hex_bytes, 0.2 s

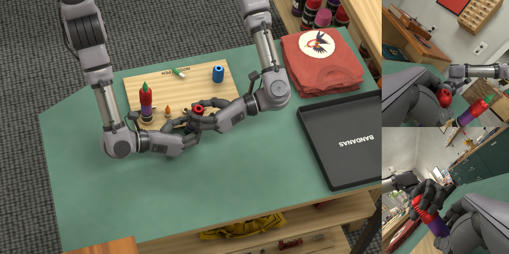R 37 1462 974, 61 23 76, 78 0 -63, 22, tips 19 30 123, 22 69 125, 5 65 126, -12 43 55, -28 40 51. L 44 1399 980, -90 24 37, 38 0 92, 15, tips 16 -38 122, 22 -66 124, 5 -70 124, -12 -42 56, -28 -39 51. Base. Camera 2321, 2 83 55, 100 -3 0

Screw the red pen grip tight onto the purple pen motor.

800800800800800800ED98008008008008008008008008008008008008008008007FE8098288057A4823FFB800800800800800800800800800800800800800800800800800800
